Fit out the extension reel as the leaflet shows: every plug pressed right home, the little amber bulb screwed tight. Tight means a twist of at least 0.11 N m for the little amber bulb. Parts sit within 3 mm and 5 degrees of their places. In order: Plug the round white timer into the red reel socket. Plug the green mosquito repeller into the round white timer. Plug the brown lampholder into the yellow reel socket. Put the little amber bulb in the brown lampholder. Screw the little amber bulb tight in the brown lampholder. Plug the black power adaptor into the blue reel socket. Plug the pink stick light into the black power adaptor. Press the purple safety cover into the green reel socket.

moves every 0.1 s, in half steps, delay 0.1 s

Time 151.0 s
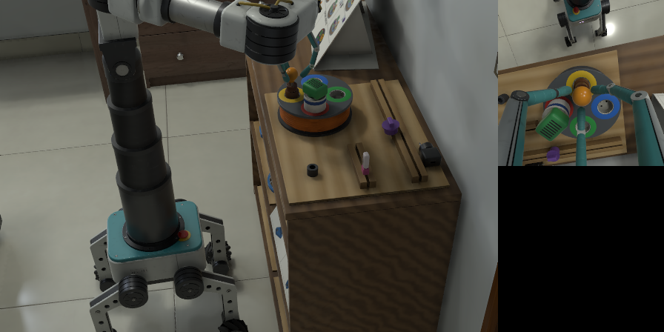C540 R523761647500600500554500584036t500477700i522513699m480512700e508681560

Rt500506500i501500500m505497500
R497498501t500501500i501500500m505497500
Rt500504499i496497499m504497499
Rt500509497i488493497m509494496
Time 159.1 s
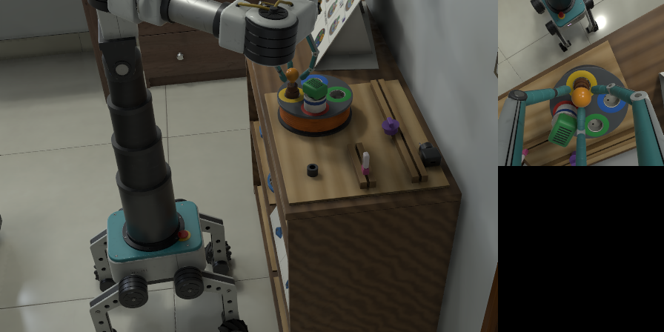C540 R523762647500600501579500561045t500471699i525515700m476514700e507681560

hold
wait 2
R499468502501504498500t500494500i505503500m495503500
R500442500499512497500t500489500i509506500m490506500
R513426489502536492500t500487500i511507500m488507500
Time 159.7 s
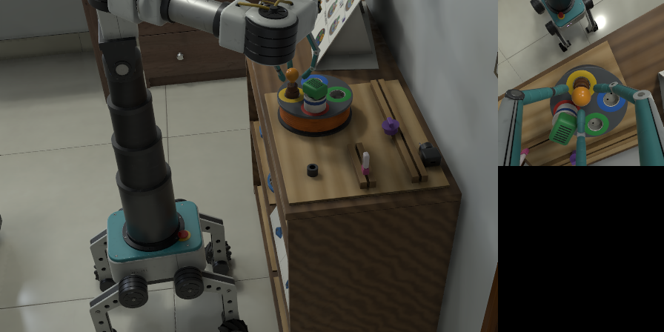C540 R523757647501600501580499559058t500464699i531518700m470518700e507679559

R527436476503562486500
R544452463507580483500
R552466456510586483500m499500500
R557478452513588482500
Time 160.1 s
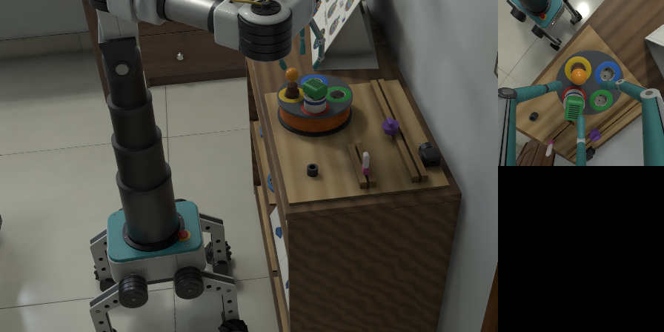C540 R530748641510599502597490522076t500456699i538522700m462522700e504676553

R561486449515588481500e464492454
R562496448517588482500
R561500449520588481500
R561504449522586481500
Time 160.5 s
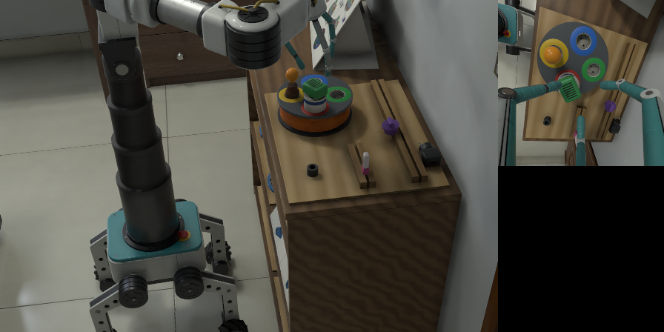C540 R542747632522598503593480468076t500456699i538522700m462522700e498675546

R561508449526586482500
R561510449529586482500
R561514449530584483500
R560516451533582482500
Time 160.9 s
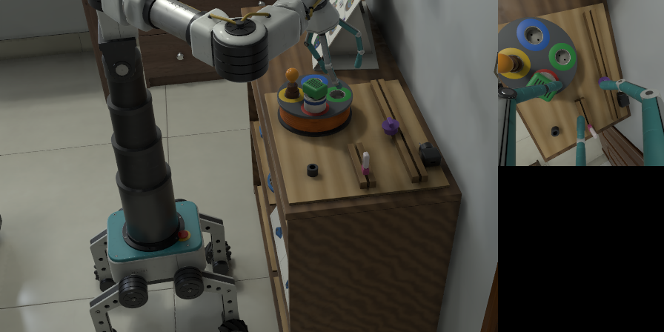C540 R554749623534594505562482424076t500456699i538522700m462522700e492678540

R558518450537582484500
R558520450539582483500
R558524450541580484500e466514474
R559526453544578483500
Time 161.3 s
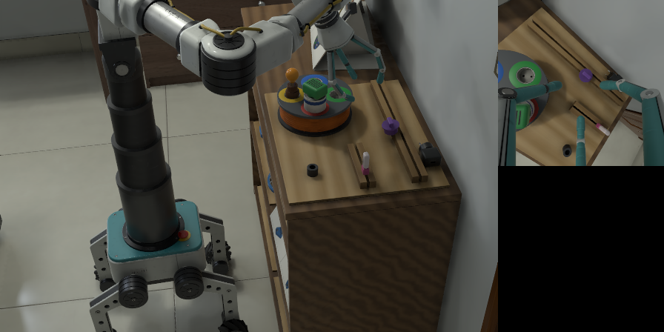C540 R566753614545589506516498401076t500456699i538522700m462522700e486681535

R559526453546576484500
R558530455550576485500
R558532455552574486500
R556534454554572485500
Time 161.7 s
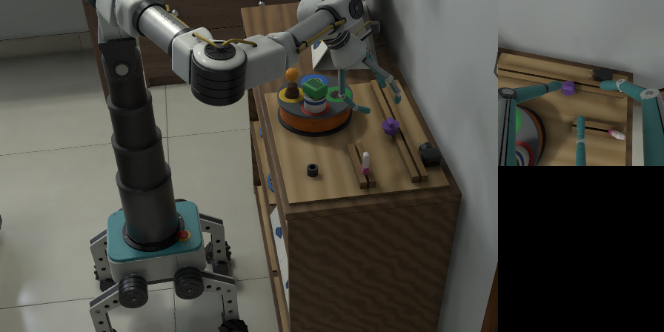C540 R577758606556583508472527408076t500456699i538522700m462522700e482684532

R555536455554572485500
R554540457556570486500
R555542460559568485500
R554546461562566487500
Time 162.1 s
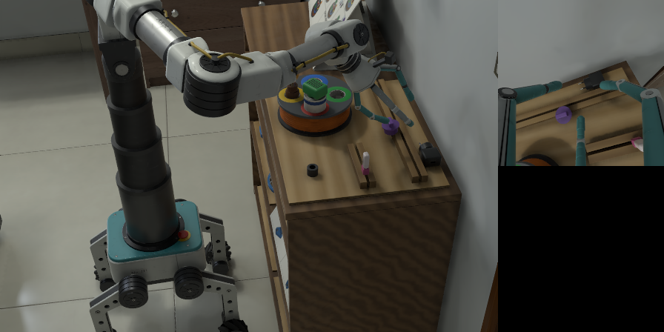C540 R589765597567574509441560447076t500456699i538522700m462522700e479689530

R552550465563564485500e494534503
R550552473562560487500
R542552482558552487500
R527536492542534491500
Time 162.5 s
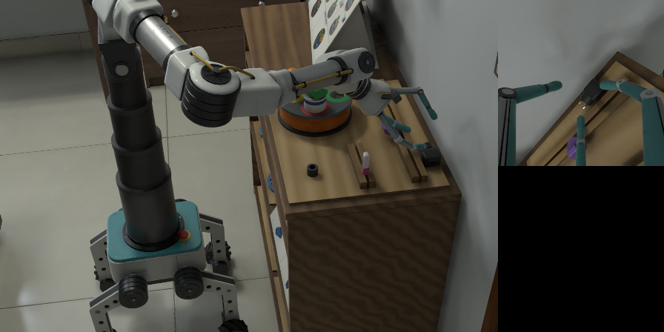C540 R598773593574566509435575489076t500456699i538522700m462522700e478696532

R511516497521518496500
hold
hold
hold
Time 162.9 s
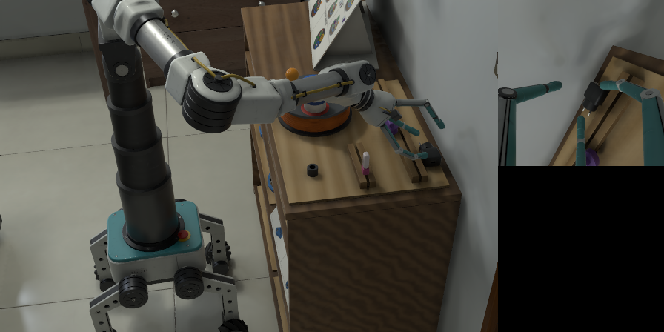C540 R600775592576564510436576501076t500456699i538522700m462522700e478698533

hold
R509510505500496500500
R518524508500494500500
R523530508498494499500
R521528507
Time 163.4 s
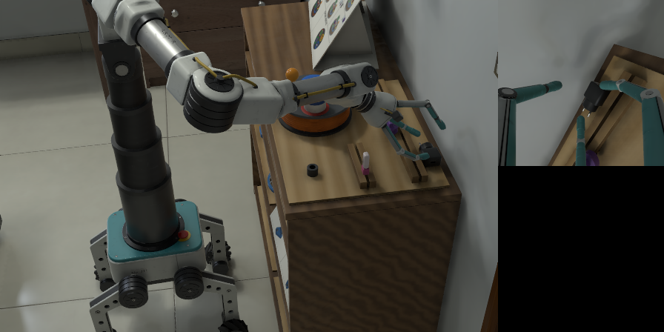C540 R602778593576564511435576500076t500456699i538522700m462522700e480700534

R517524507
R514522503
R509514505
hold
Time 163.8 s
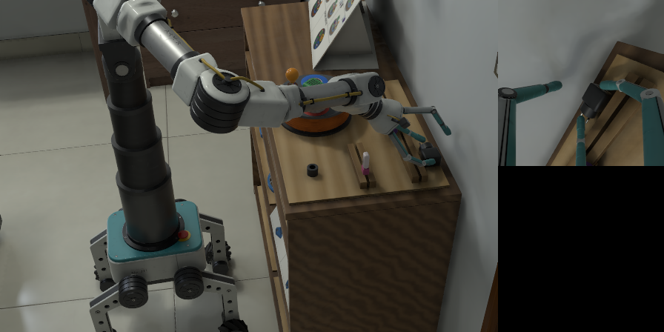C540 R605783593576564512436577499076t500456699i538522700m462522700e482703537

R499498502
Rt500503500i498498500m503499500
Rt500508500i493496500m507496500
Rt500502500i497498500m503498500
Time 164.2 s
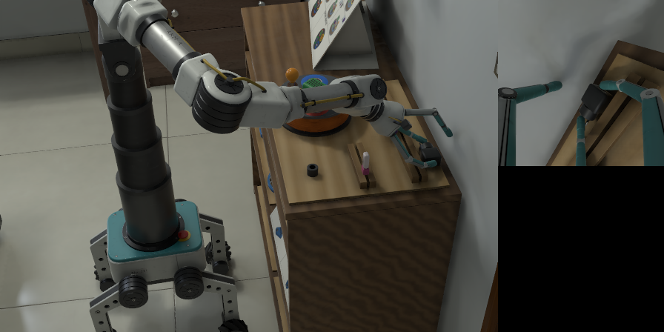C540 R606783593576564512436577499073t500458699i537521700m463521700e482703537

Rt500506499i491495498m509495498
Rt500506499i491495498m509495498
Rt500507499i490495498m509495498
Rt500504500m509496499
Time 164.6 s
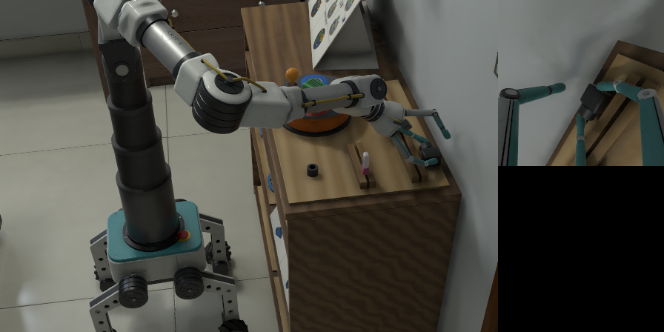C540 R606784593576564512436577499060t500466698i533517699m467517699e482703537

Ri491497499
Rm509498499
hold
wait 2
R492476502t500502499i488496498m512497498
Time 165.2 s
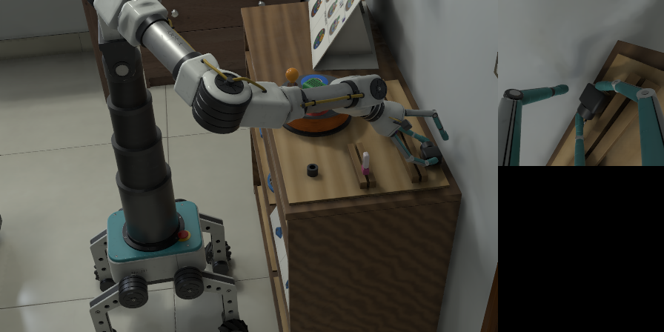C540 R606783594576564512436577499057t500469698i533516699m467515699e482703537

R486454501502500501500t500503499i487496498m512496498
R475426495507504508500i487496498
R463412488511510518500
R448408482517516528500m513497498e477442467
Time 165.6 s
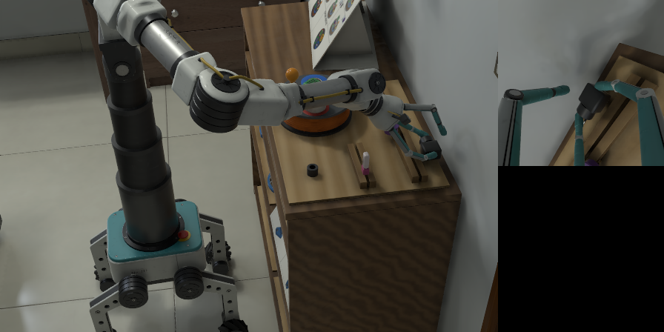C540 R603776593575565512434575502054t500471697i532515699m467514699e480698534

R436414475518520533500t500495502i496502501m505503501
R425422469519524536500m505504501
R417432467519524536500i494502500m506504500
R411444466519526536500m507501499
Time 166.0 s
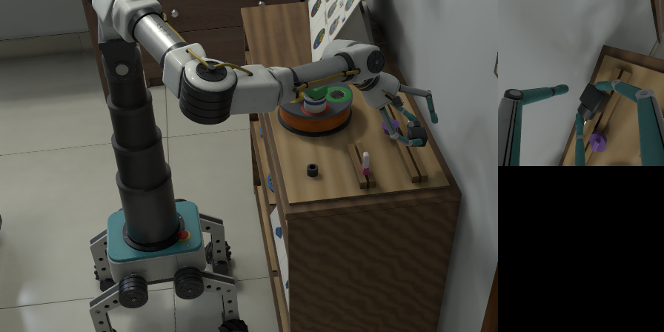C540 R592762588563577511422560518060t500467699i534518701m467518700e475689528

R408456464516526537500i492500499m508499499
R403472464513528537500i491499498
R401486465512528536500m509498499
R402504466512530536500i490498498m510497499
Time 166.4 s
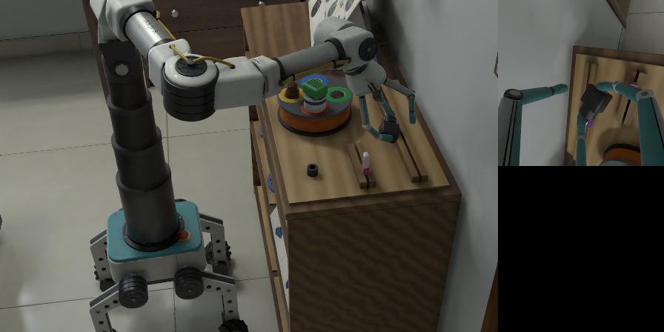C540 R575756581547588510416541536060t500467699i533519700m467519700e467684523

R405522469510530535500i489498498m511497498
R414544474507530536500m511496498
R421562481505530535500i488497498m512496498
R437576485505532535500i487497498
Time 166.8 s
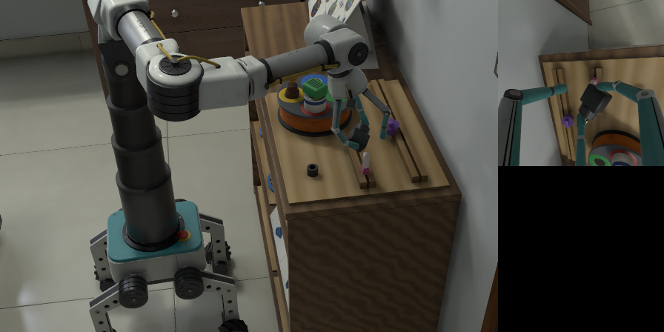C540 R558762576529595508418521553060t500467699i533518700m467518700e463683521

R449586492505530532500m513497497
R467586497501522523500i486496497m514497497
R478578502i485496497
R489550503m515498497
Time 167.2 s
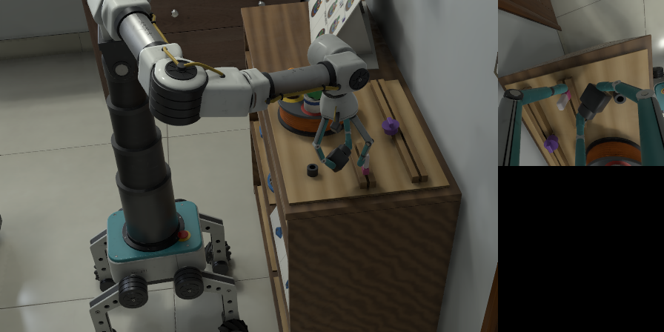C540 R549777574513599507425506566059t500467699i533518700m468517700e466687523

R492524502500500500500i484497497
Ri483497497m516498497
Ri482497497
Rm517498497
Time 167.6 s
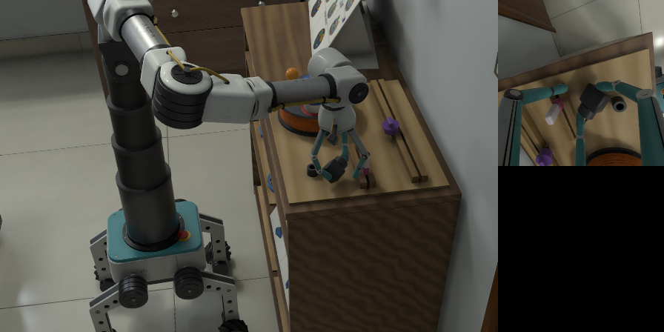C540 R548782574513599507425505566058t500467699i533517700m468517700e466688523

Ri481496496
R499498502497500496500m518498496
R500502500492500491500i480496496
R498504499486500485500i479496496m519498496
R498506499483500481500m520498496
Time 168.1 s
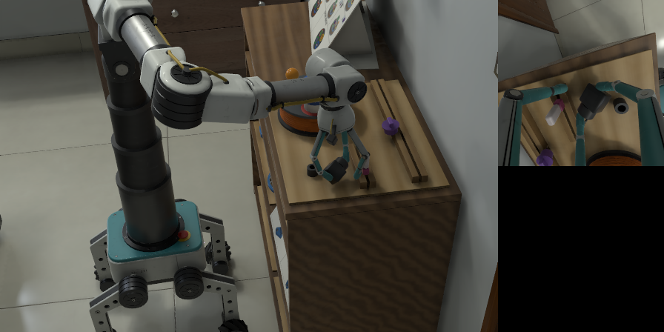C540 R549783573517598503426511566058t500467699i532517700m468517700e465688523

R498506499483500481500i478496496
R498508499486500485500m521498496
R496506500488500489500i477496495
R494506503i477496495m522498496
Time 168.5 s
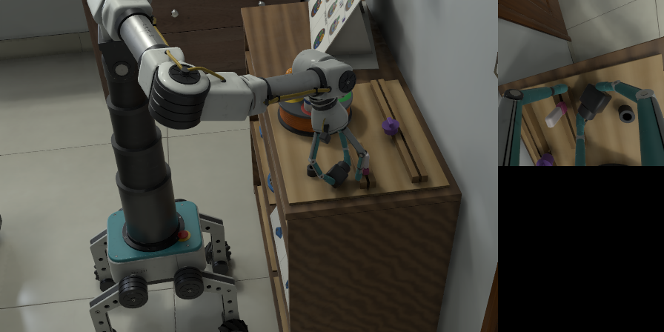C540 R550784572527596494427524564058t500467699i531517699m467517700e465688522

R499496502503500502500i477496496m523497496
R500496500504500505500i477497496m525497495
Rm526497495
Rm526496495
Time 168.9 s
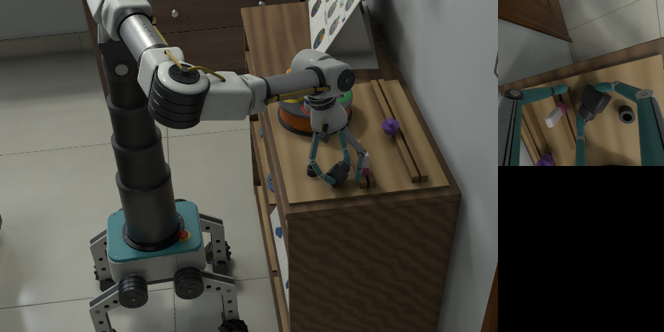C540 R550784572526597495427523565058t500467699i531516699m467518700e465688522

Ri476497496m527496495
Rm528496494
R496498503i475497495m528495494
R493498505m529495494
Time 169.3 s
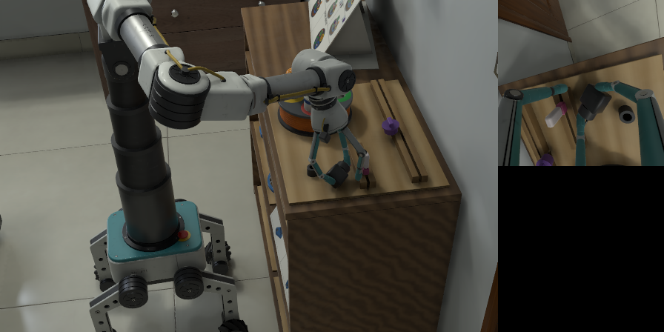C540 R550784572525597495427523565058t500467699i531517700m467518700e465688522

R489498508i474497495
R488500509m530495493
R487502511i473497495m531495493
R487504511m531494493
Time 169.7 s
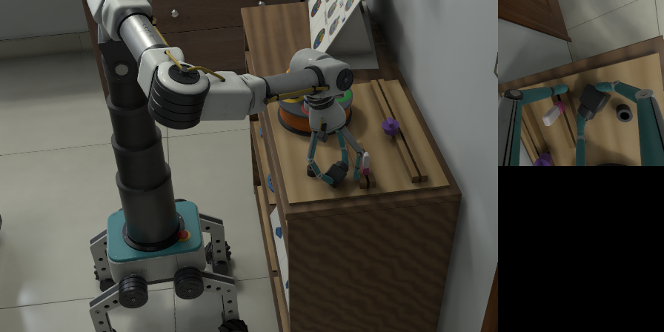C540 R548784574526597495427523565058t500467699i531517700m468518700e465688522

R487504511i472497494m532494492
R488504509
R489504508m533494492
Ri471498494
